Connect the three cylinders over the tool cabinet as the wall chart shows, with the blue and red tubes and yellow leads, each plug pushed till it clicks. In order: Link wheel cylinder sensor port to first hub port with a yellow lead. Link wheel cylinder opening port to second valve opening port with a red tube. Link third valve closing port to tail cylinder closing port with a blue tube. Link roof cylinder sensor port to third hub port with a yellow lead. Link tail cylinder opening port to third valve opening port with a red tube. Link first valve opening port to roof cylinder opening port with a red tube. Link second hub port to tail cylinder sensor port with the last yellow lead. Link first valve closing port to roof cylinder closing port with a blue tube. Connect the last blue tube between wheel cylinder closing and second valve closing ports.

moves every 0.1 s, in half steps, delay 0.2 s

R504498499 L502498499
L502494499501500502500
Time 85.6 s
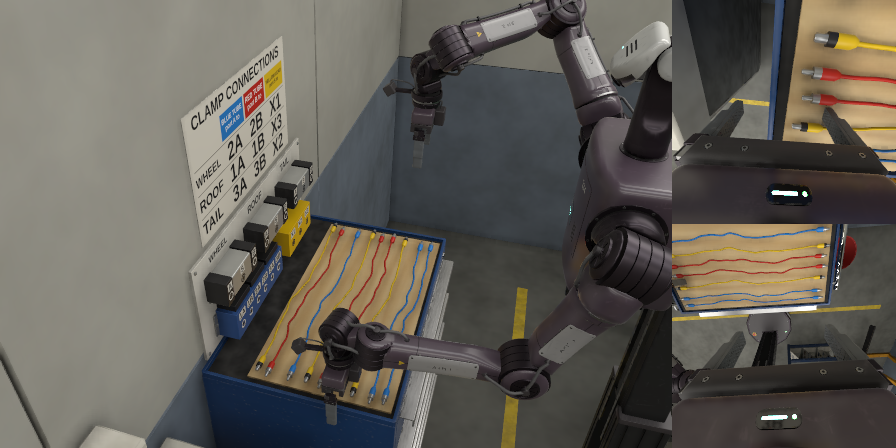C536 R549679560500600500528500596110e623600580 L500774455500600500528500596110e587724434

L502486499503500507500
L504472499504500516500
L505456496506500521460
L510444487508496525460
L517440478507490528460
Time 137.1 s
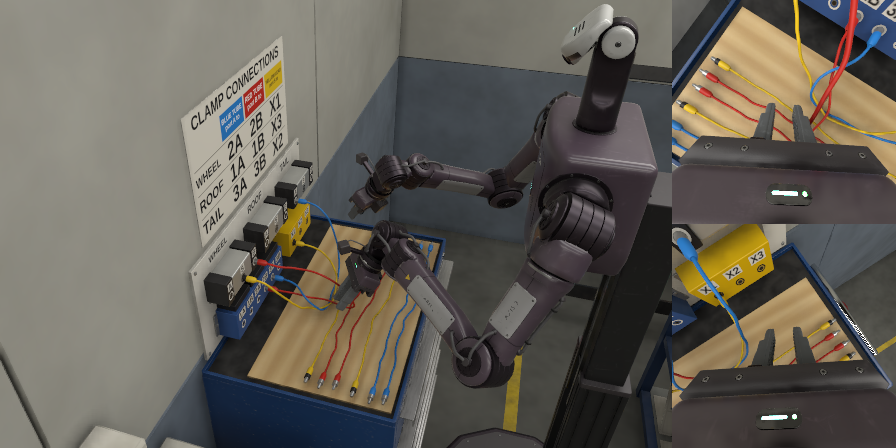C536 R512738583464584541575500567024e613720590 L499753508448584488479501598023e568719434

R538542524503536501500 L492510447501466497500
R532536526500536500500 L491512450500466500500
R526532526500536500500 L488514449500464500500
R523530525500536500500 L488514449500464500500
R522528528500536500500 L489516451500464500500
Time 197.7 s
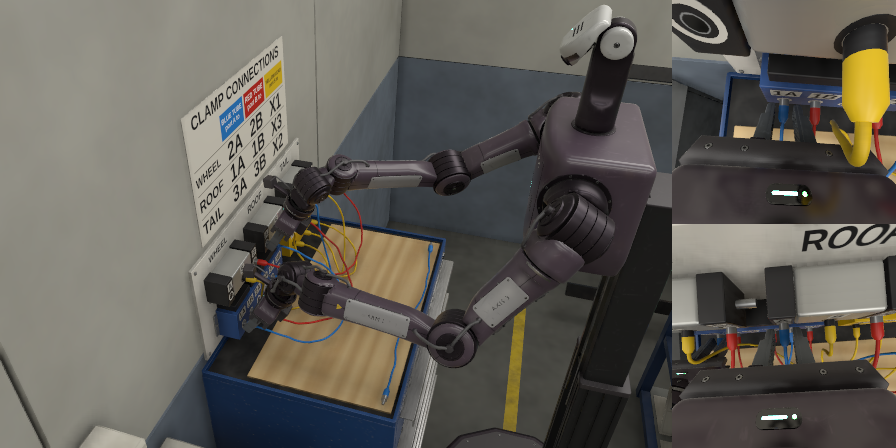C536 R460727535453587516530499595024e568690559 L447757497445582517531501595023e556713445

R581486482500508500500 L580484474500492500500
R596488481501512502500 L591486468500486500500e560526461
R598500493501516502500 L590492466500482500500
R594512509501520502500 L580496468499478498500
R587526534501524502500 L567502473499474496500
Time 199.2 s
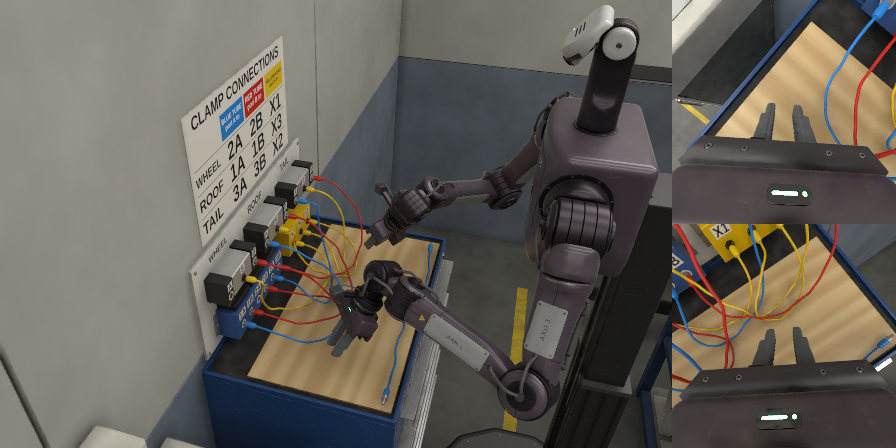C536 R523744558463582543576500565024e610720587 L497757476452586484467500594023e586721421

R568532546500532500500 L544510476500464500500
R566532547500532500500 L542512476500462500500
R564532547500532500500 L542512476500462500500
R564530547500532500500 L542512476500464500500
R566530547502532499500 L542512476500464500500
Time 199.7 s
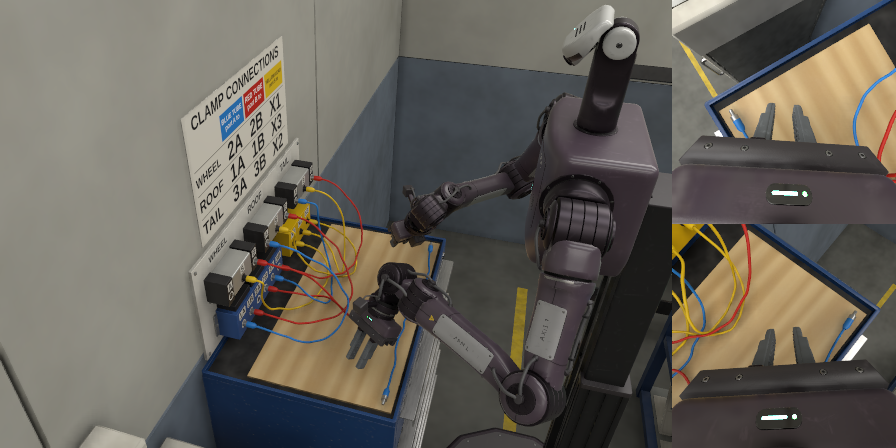C536 R542753571477582552592501540024e624719597 L509760469461586468437500578023e585718414

R565530545502532499500 L542512476500464500500
R563530544500532500500 L542512476500464500500
R563530544500530500500 L542514476500464500500
R557528540500528500500 L539512478500468500500
R542520530500520500500 L530508484499476498500
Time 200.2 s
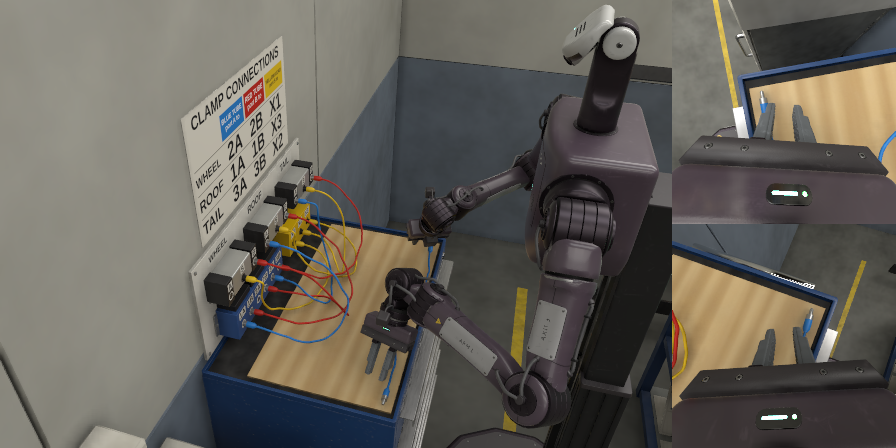C536 R559762584493582557599500511024e636715603 L520764463473586457414499552023e585716411

R529512518500512500500 L518504491499484498500
R514504507500506500500 L509502494
R504500500
hold
hold
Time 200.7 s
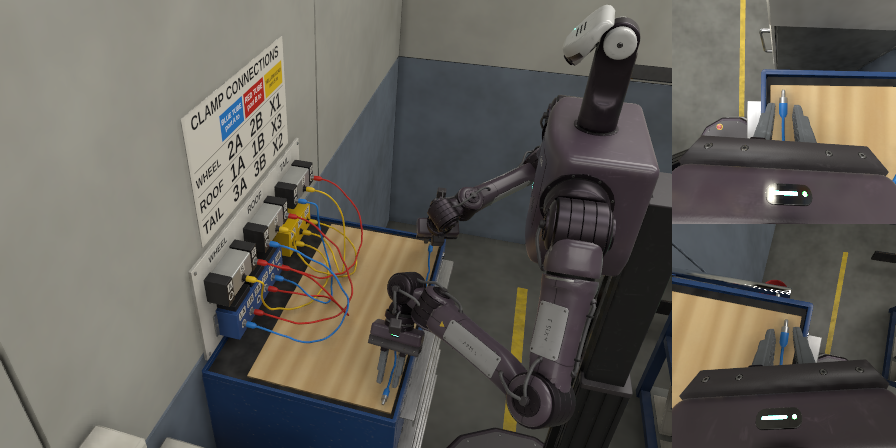C536 R567766590501582557600501497024e644713606 L526766459481586453407500537023e587716411

hold
hold
hold
R499500498
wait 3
R503504501 L497504493503500501500
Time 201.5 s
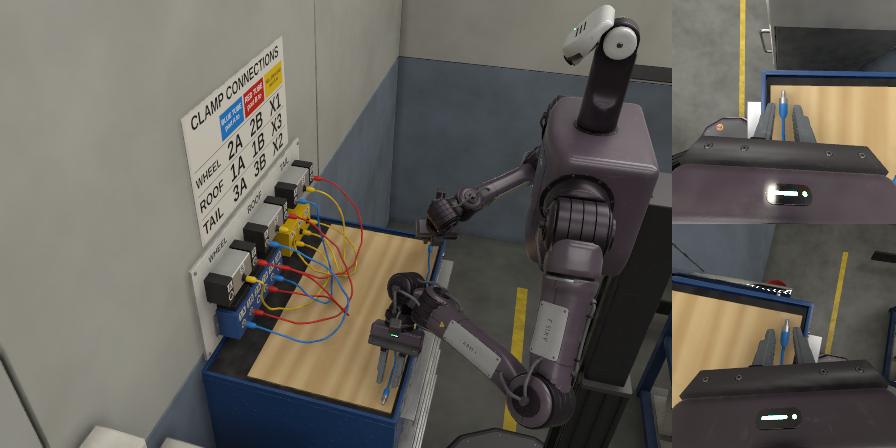C536 R567766589501582557600500497024e643713605 L526766459481586453407500537023e587716411

R503508501 L493510488
R502512499 L494514491
R502514499499500498500 L499514498
R502518499 L501518502
R502522499 L503522501
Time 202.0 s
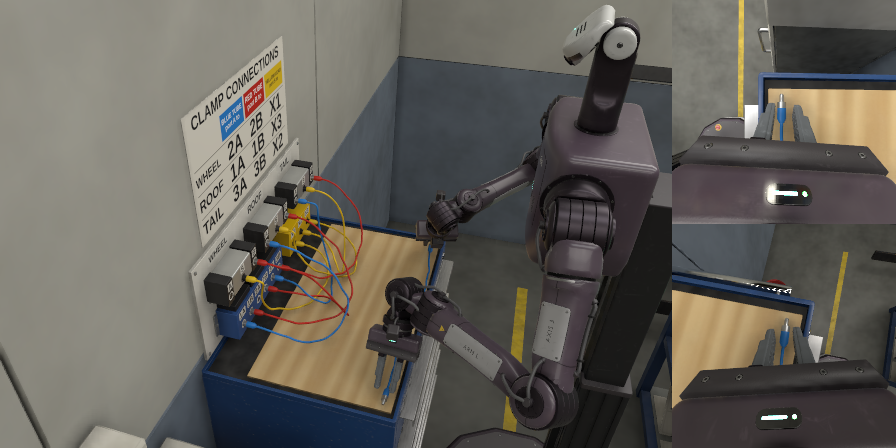C536 R567768589501582557600500497024e643713605 L524768458481587454407500537023e588716410

R498522501 L502522499
R496518501 L500518500
R498510501
L502504499
R500504500500500500500
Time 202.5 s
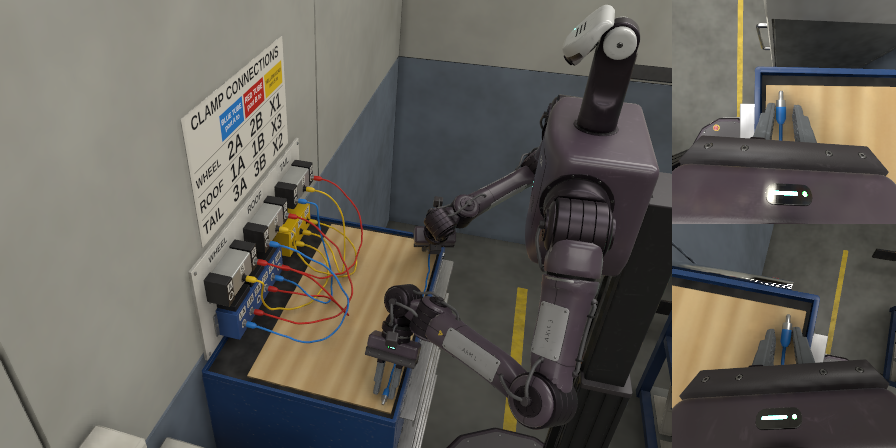C536 R566773590502582557600500497023e642714605 L524773458481587454407500537024e588717411

R500504500500500500476 L502504499500500500476
hold
hold
hold
hold
hold
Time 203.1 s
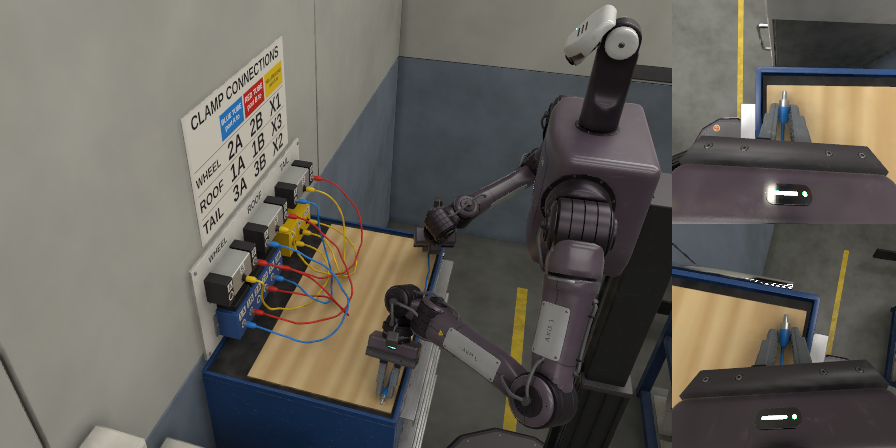C536 R566773590502582557600500497013e641714605 L524773458481587454407500537013e588717411

R504502500 L500502500
R502496499500496500500 L501496502500504500500
R499488496500492500500 L500488504500510500500
R490474485499486503500 L494472507500518500500
R480464467500478504500 L487456512500526500500
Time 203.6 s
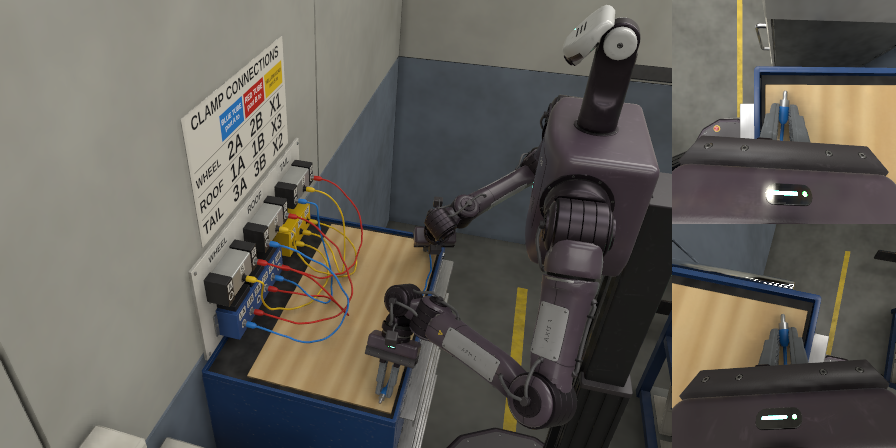C536 R566773590501582557600500499013e642714605 L524773458480587454408500539013e588717411

R466464447499474509500e469504497 L476448514501530502500
R451470431498474512500e455508490 L464448517501530502500
R442472420496474512500 L454448519500530500500e497510520
R438474417496474512500 L452448519500532500500e497516525
R440474416495472515500 L454446519500532500500e494514524
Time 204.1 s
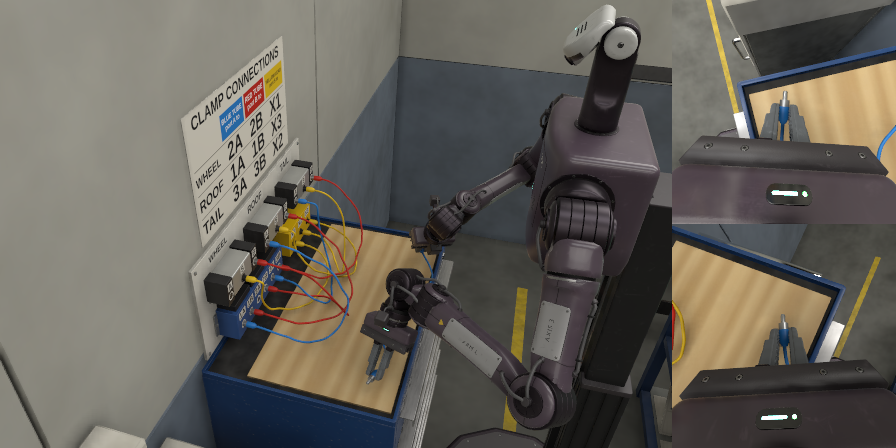C536 R556764577482582555598507521013e636714606 L517761462469587461421499561013e587716410

R442474415493472516500 L454446519500532500500
R444474415493472514500 L454446519501530502500
R443474417492472512500 L454446519501530502500
R441476418492472512500 L451448518498532501500
R440482416492472512500 L447452519498534501500
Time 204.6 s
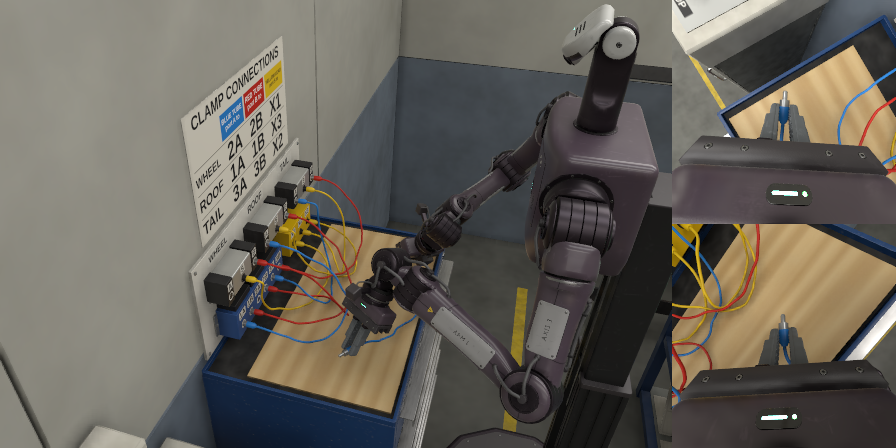C536 R539757554459580543587520544013e619715601 L503746468459587472442499582013e586720417

R438488417490472513500 L444454521501536502500
R438490417490470513500 L442456521501536502500
R438490417490470513500 L442458521500536500500
R439492417487470512500 L442458521500536500500
R438492417487470510500 L442458521499536503500
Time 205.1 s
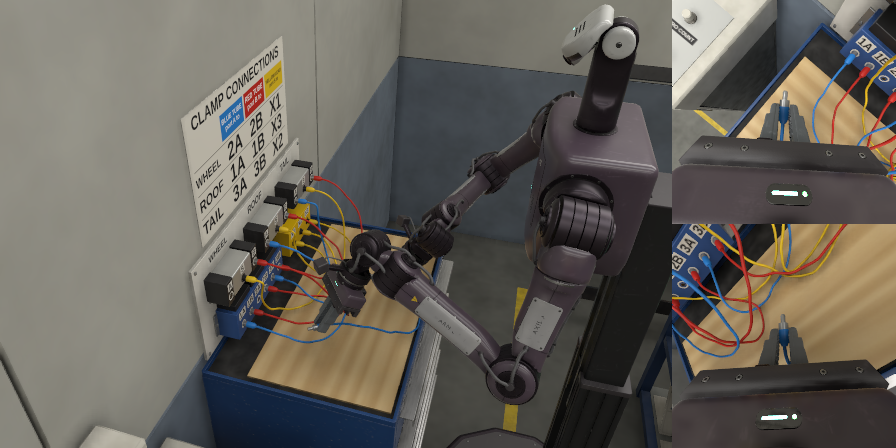C536 R522753531441577524569534564013e603713595 L487734473452587487472499596013e583725432

R439492419487470510500e452482472 L442458521499534503500
R437492424487470510500e452478472 L442460521500534500500
R431494435488472507500e460480471 L444464521500532500500
R425500463491476504500e468482474 L452476519501528502500
R418504494493480503500e471482482 L458488515499522503500
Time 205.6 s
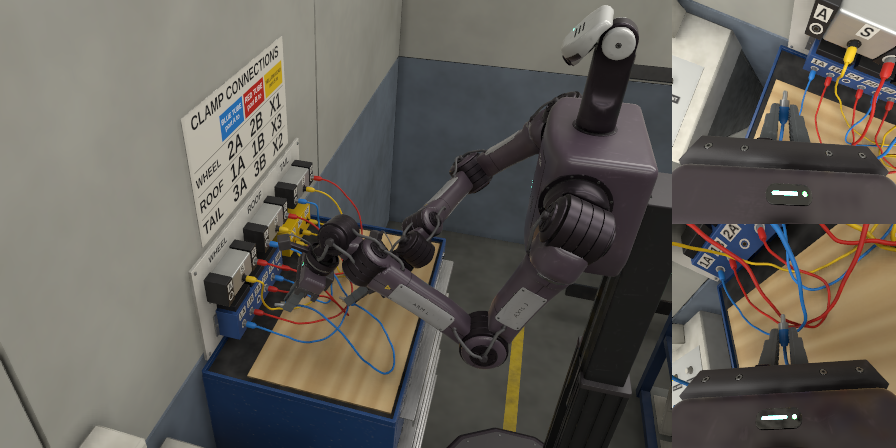C536 R504752508431572497546546576013e589708588 L470723479450587503506499600013e573724453

R410508517496482501500e472480483 L463498515499516503500
R404508530498486501500e468474479 L467502513500514500500
R405510536498488501500e463470472 L467506513500514500500
R409512537498488501500 L466508512500512500500
R420512532500490500500 L468514511501508502500
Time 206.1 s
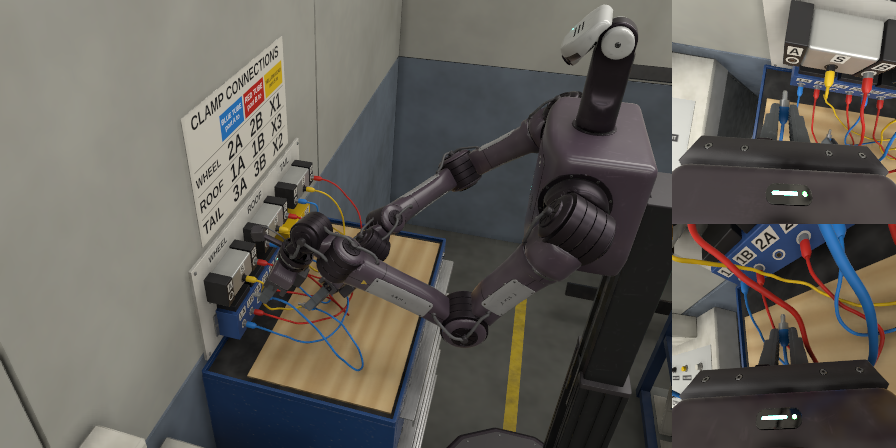C536 R479754509432571483532550580013e580702581 L458722483451587513524500597013e564718462

R433510527500494500500 L471518509501506502500
R456508520 L480516508
R477504513 L490510506
hold
hold
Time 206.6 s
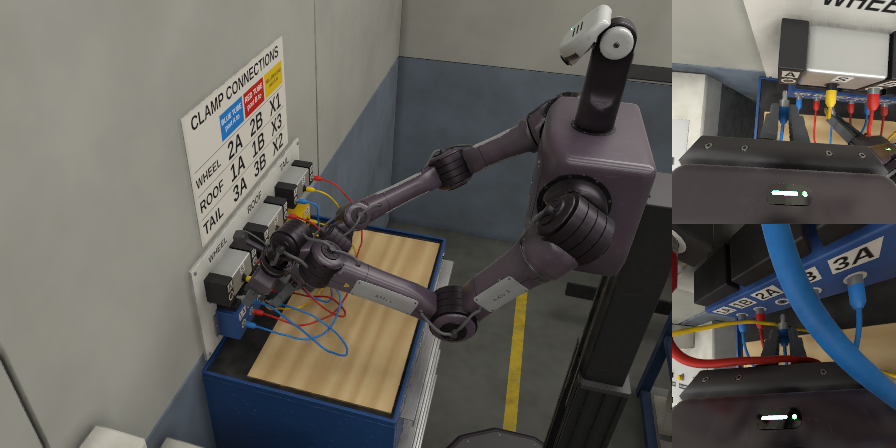C536 R460758515433571478527550582013e572695571 L450727485452586516530499595013e558715462

hold
R503498503 L503498501
hold
hold
hold
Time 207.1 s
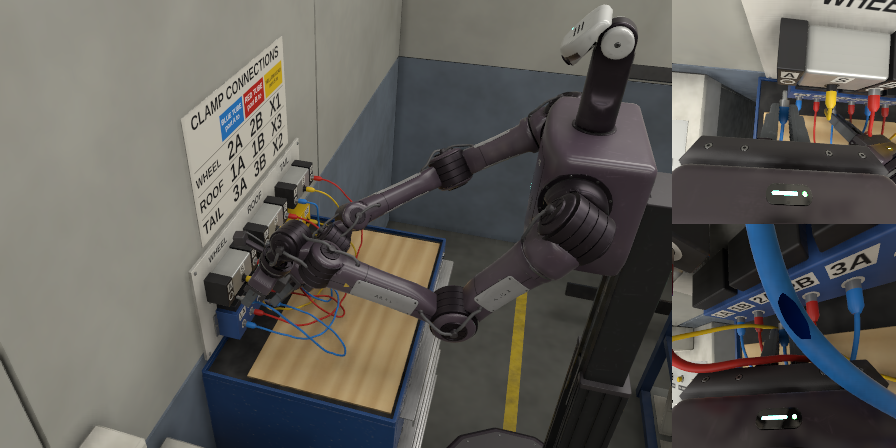C536 R460758516433571479527550582013e572694570 L450727485452586516530500595013e558714462

R503496503 L503496503
hold
hold
hold
hold
R501496502 L501498504
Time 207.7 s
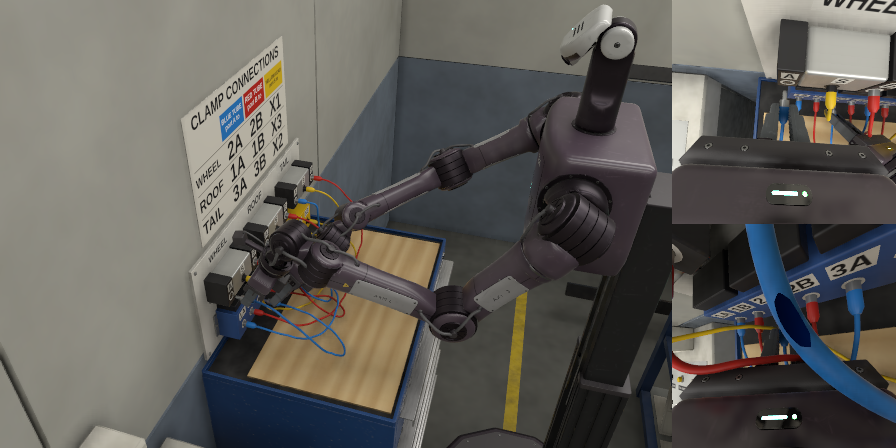C536 R459758516433571479527550582013e572694570 L449727485452586516530500595013e558714462

R499494503 L498498505
R498494505 L495496509
R496494506 L495498509
R495496504 L494500507
R494498502 L495500504
R495500504 L495500504
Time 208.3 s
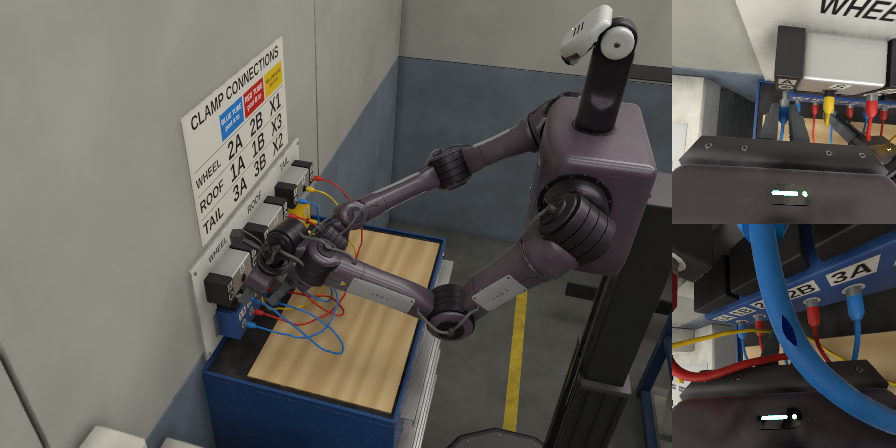C536 R458757516433571479527550582013e571694569 L448727487452586516530500595013e557713462

R497498503 L495498504
R496496506 L495496504
R494494507 L491494506
R490492508501500502500 L490494506
R489492509 L486494508502500506500
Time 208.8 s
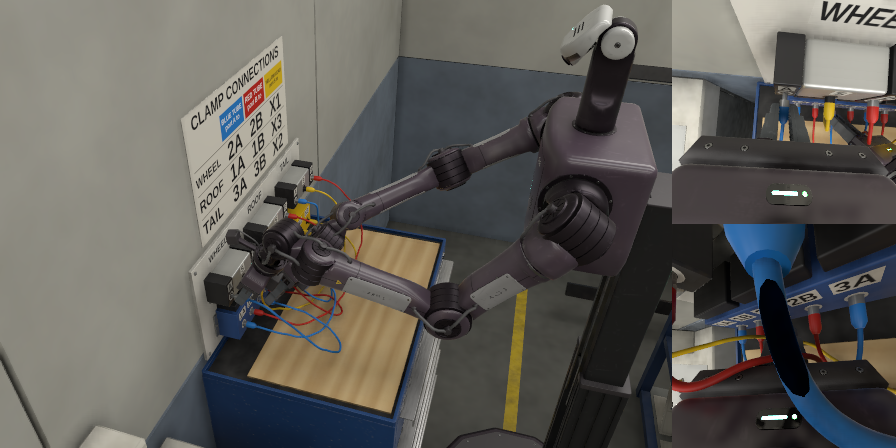C536 R456757517433571479527550582013e570692567 L446728487452587516530500595013e555712462

R485492510501502502500 L486494508
R485492510501504504500 L483494507500500506500
R481492512 L480494508
R479492513 L478494509
R477492513 L480494508502500506500
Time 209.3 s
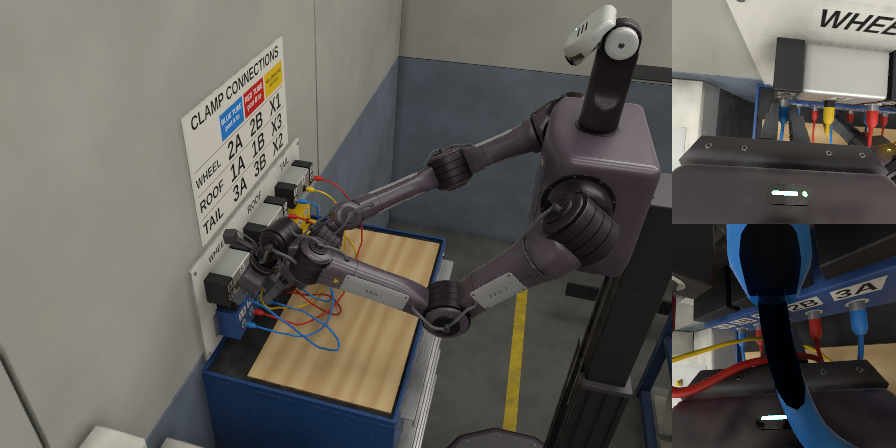C536 R455758517433571479526550583013e569691564 L444728488452586515530500595013e553710461

hold
hold
R493494505500500500500 L491496504501500504500
R501498502500500500511 L501498502500500500511
L501498502
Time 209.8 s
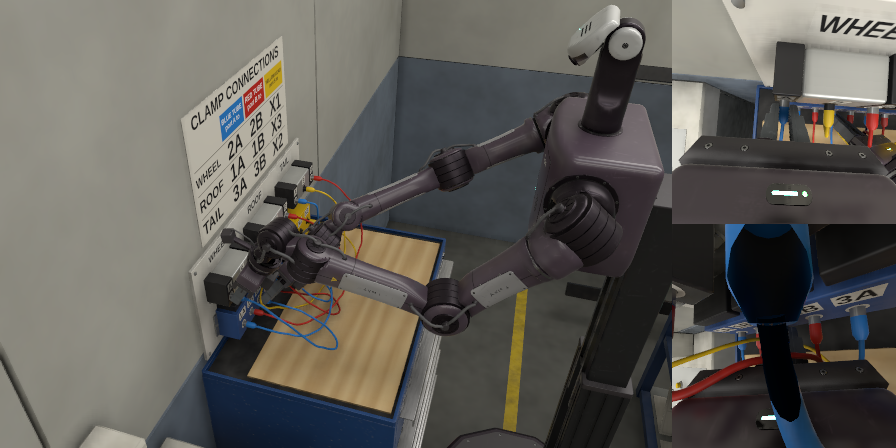C536 R453758518432570479526550583013e568689561 L444728488453587515530500595013e551709461

R501498504500500500500
hold
hold
L503498501
hold
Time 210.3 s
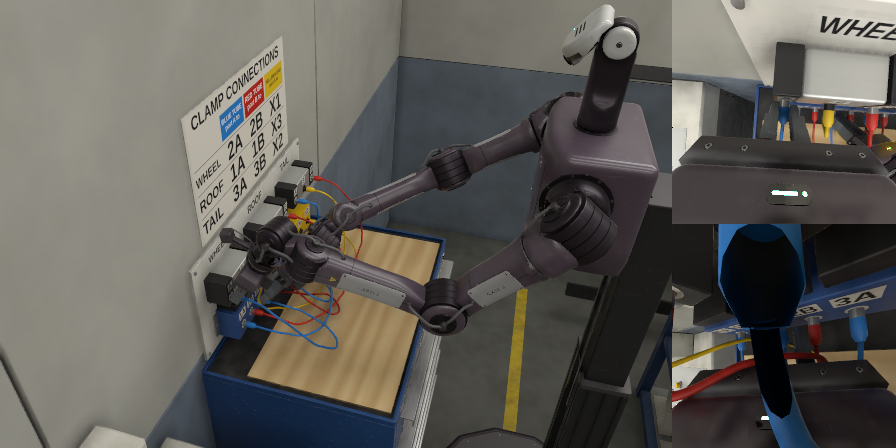C536 R453758518432570479525550583023e569691564 L443727488453587515530499595021e552710462

R513492501 L514492498
R523490499 L522492495
R540486497e508508536 L534490493
R560484493499504498500 L543486489500496500500
R578484486500508500500 L550486486500492500500
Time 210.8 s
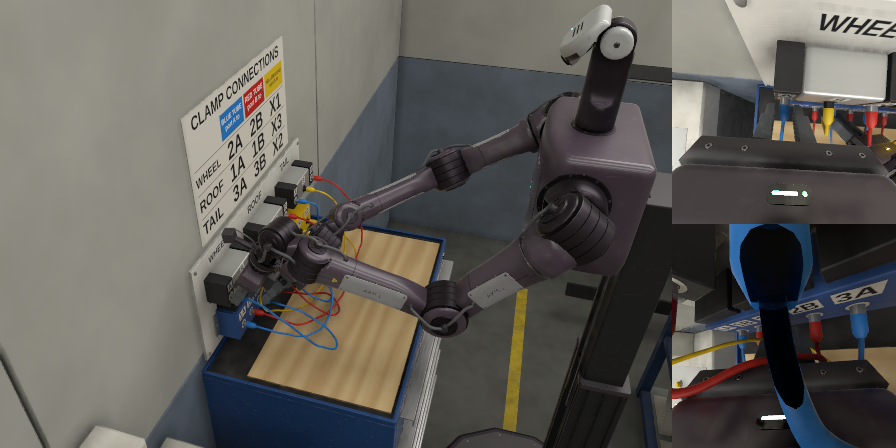C536 R455757517432570479525550583024e570692567 L445727487453587516530500595024e554711462

R590484477500510500500 L556488484500490500500
R596484472500510500500e531526533 L555490482500488500500
R598484469500512500500e528522527 L553494481500488500500
R595486473502512499500e527524519 L550496480499488498500
R592486482502512499500e528524517 L549498482499488498500
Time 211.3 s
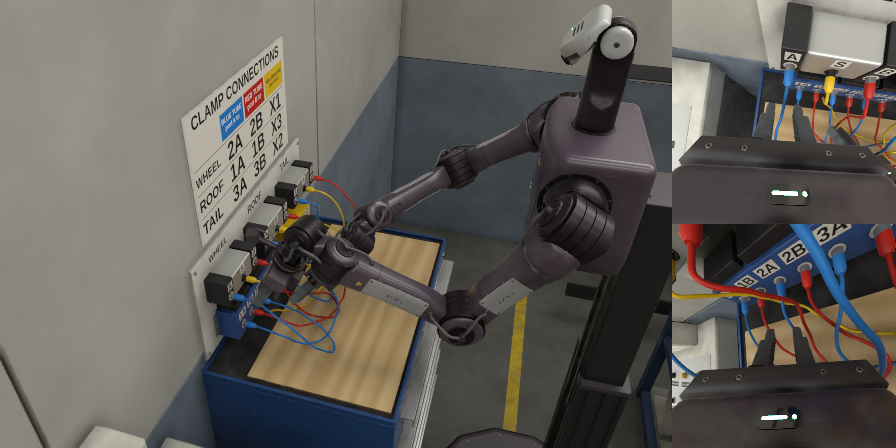C536 R475753512430570484531550581024e579700581 L458724483451586512523499597024e563718461

R581486508503512497500e531518524 L547500483498490501500
R571484536505510496500 L545504482498492501500
R558484565509508494500 L540508482501492502500
R551484585510506494500 L537512485501492502500
R547484591510504492500e554518538 L534512484500494500500
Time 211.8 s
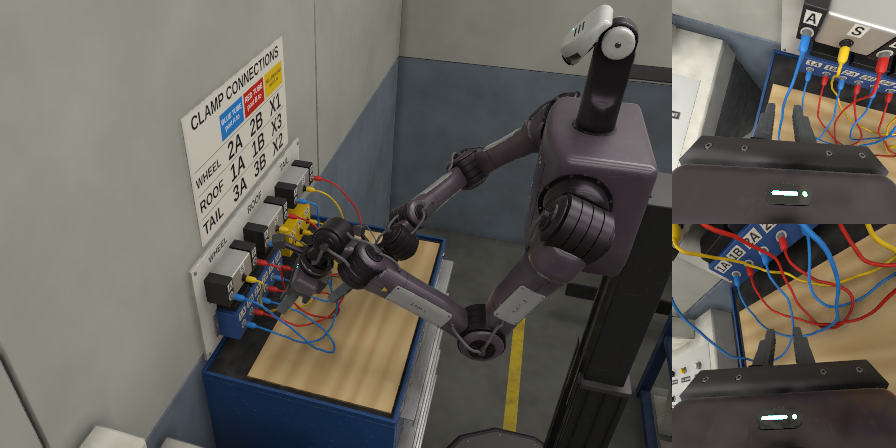C536 R498749512430571493541547578024e588705589 L470724477450586507513500599024e573724457

R548484593510506492500 L534512484498494501500
R548484593510506492500 L536514483499494503500
R547486591511506491500 L537514481501494502500
R547484589511506491500e557534492 L537512481501494502500
R547484591510506492500 L536512481501494502500
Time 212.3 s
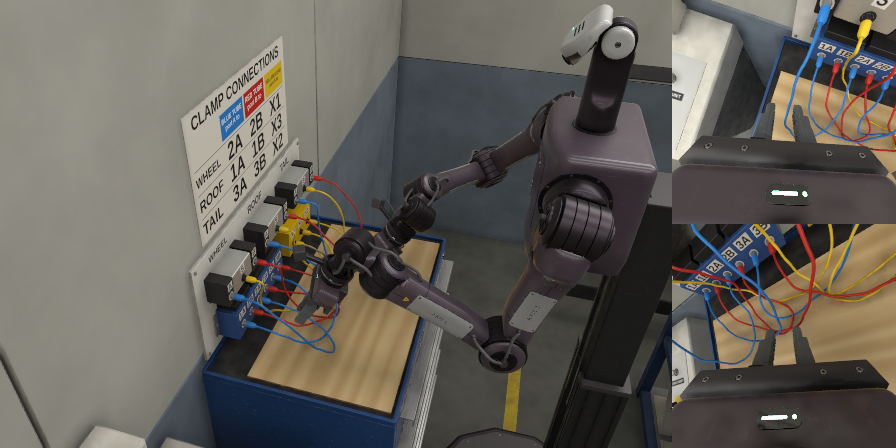C536 R511744536435576503548538579024e604711598 L480728473448586503507500600024e583727452

R546484592510506492500e564550446 L534514482501494502500
R545484590510506492500e568562408 L534514482500494500500
R547486589511506491500e567558382 L536514481498494501500
R549488590511508489500e559542379 L535512479499494503500
R550488588509508490500e545524398 L533512480501494502500
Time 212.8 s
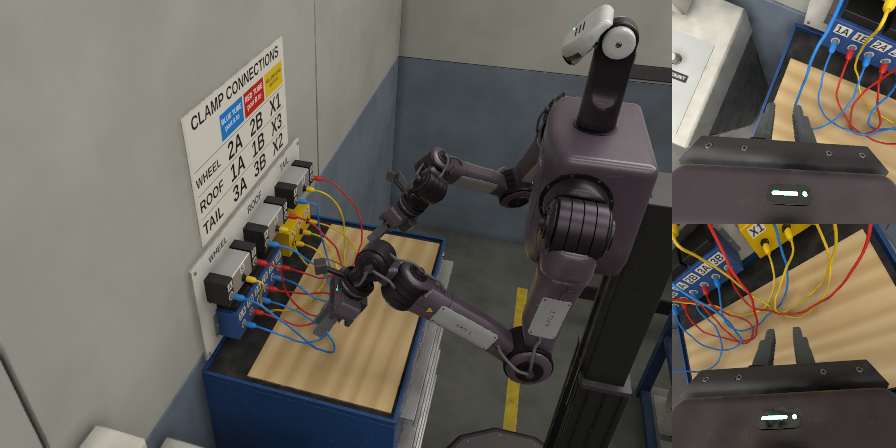C536 R523739560441579512553527580024e623723588 L489732468447585501501500600024e594729447

R545488579510506492500e526510420 L530512484501496502500
R533492560506504493500e508506445 L524508490
R520496539505504496500e495500467 L515504494500498500500
R510498520e496500489
Re499500498 L502500499
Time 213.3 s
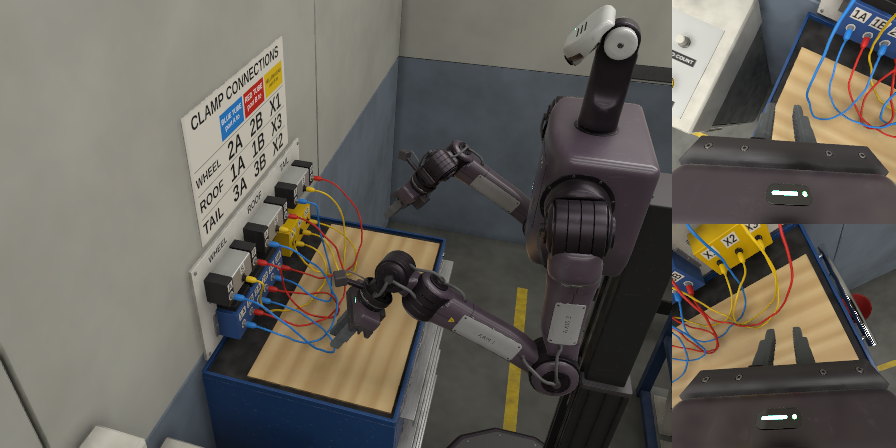C536 R535736581448583521559517579024e633730561 L497735463446584498497500600024e604729441

Re501498502
R504498499500500500500e499498503
R504498499e499498503
Re499498503
hold
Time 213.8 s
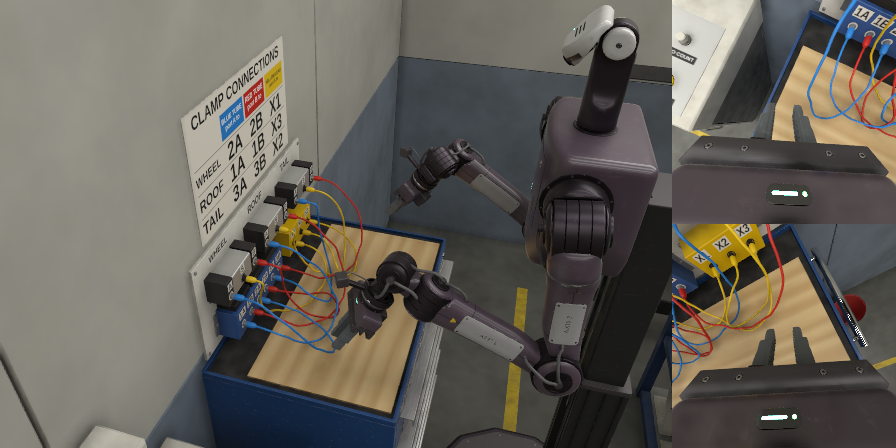C536 R536736584449583523560515578024e633730559 L498735463446584498496500600024e605729441

hold
hold
hold
hold
hold
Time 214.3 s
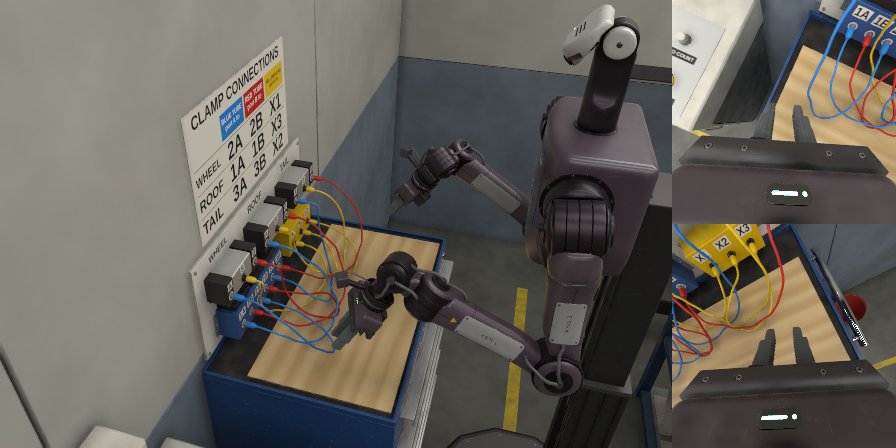C536 R536736584449583523560515578024e633730560 L498736463446584498496500600024e605729441

hold
R503498501
hold
hold
hold
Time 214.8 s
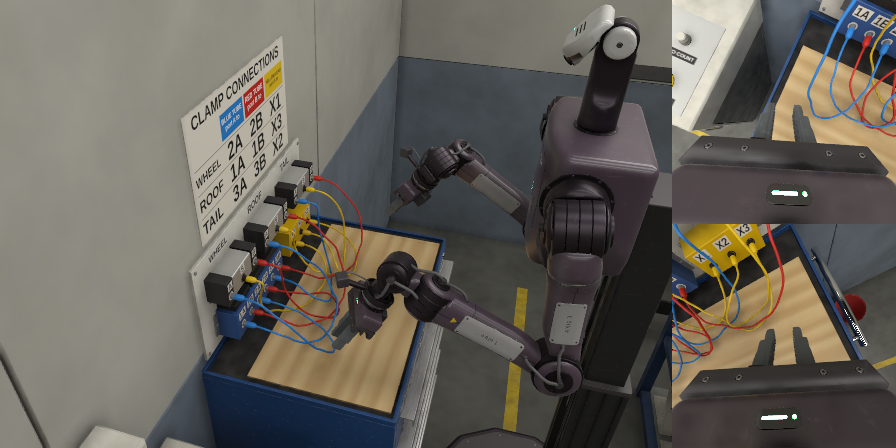C536 R536736584449583523560515578024e633730560 L498735463446584498496500600024e605729441

done
